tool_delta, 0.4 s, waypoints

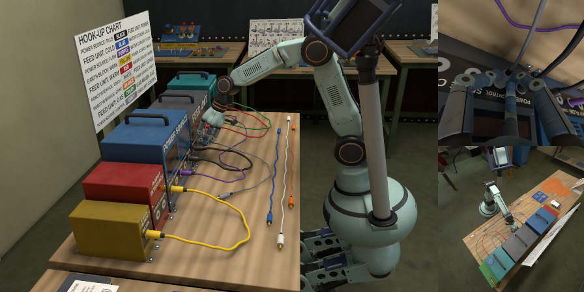R -92 640 1290, -43 90 -5, -20 -15 -97, 8, tips 0 -26 145, 6 2 147, -3 1 146. Base. Camera 719, -2 46 89, 100 5 0

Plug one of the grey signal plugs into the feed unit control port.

R501500499500501499522t500526487i464482466m534482466 B500500500
